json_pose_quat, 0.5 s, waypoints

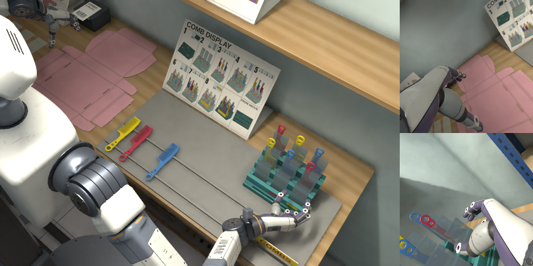R 524 -540 131, 100 8 -3, 9 -99 8, 57, tips 15 10 124, 24 82 125, 6 82 125, -10 42 59, -22 40 54. L 468 391 294, 0 0 -100, -100 0 0, 96, tips 15 12 123, 21 -106 124, 4 -106 125, -13 -107 122, -28 -104 102. Camera -146 -618 1272, 48 33 -81, 61 -79 4
{"right": {"position": [0.524, -0.540, 0.131], "rotation": [0.002, -0.715, -0.059, -0.696], "gripper": 0.057, "thumb": [0.015, 0.010, 0.124], "index": [0.024, 0.082, 0.125], "middle": [0.006, 0.082, 0.125], "ring": [-0.010, 0.042, 0.059], "little": [-0.022, 0.040, 0.054]}, "left": {"position": [0.468, 0.391, 0.294], "rotation": [0.000, 0.707, -0.707, 0.000], "gripper": 0.096, "thumb": [0.015, 0.012, 0.123], "index": [0.021, -0.106, 0.124], "middle": [0.004, -0.106, 0.125], "ring": [-0.013, -0.107, 0.122], "little": [-0.028, -0.104, 0.102]}}

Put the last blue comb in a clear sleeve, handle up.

{"right": {"position": [0.466, -0.469, 0.173], "rotation": [0.053, -0.660, -0.412, -0.626], "thumb": [0.015, 0.011, 0.124], "index": [0.023, 0.082, 0.125], "ring": [-0.010, 0.040, 0.064], "little": [-0.021, 0.039, 0.060]}}
